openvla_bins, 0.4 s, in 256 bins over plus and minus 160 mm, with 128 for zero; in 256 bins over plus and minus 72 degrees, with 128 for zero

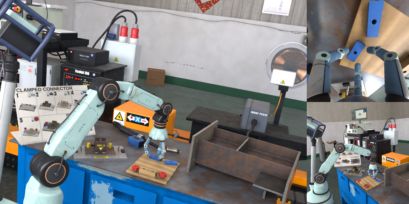R 12 267 1643, -13 96 26, -44 18 -88, 51, tips 0 -34 147, 29 17 147, -29 17 147. Base. Camera 1624, 13 -96 -26

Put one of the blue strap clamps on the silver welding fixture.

127 136 130 128 128 128 80 128 133 128 124 126 128 132 126 128 128 128 128
